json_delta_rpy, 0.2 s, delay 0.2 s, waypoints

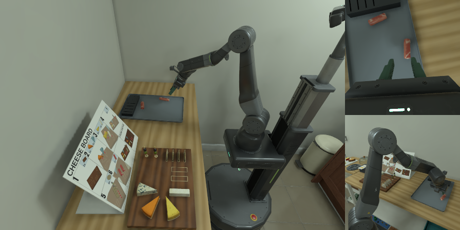R 532 -323 101, 50 -9 -86, -18 -98 0, 42. Base. Camera 516 774 782, 0 -78 -63, -100 -2 2

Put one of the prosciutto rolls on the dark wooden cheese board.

{"arm": {"position": {"x": 12.7, "y": -17.7, "z": -20.8}, "rotation": {"roll": -0.3, "pitch": -0.1, "yaw": -3.4}}, "base": {"forward": -0.2, "left": -0.1, "turn_left": -0.1}}
